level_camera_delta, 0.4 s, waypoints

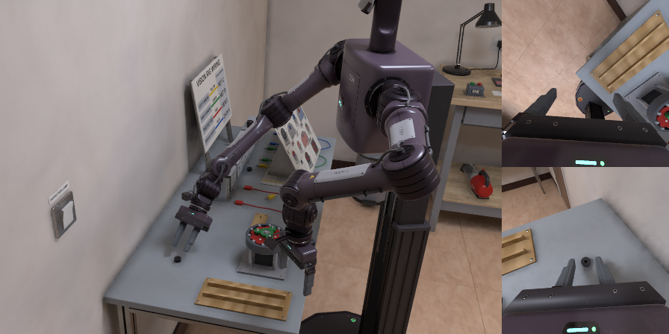R -193 1017 1359, -39 69 -61, -84 0 54, 38. L 145 898 1075, 1 100 1, -47 0 88, 109. Base. Camera 1069, 1 47 88, 100 -3 0

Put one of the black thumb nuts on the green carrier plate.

R499510501500500500500 B500500500
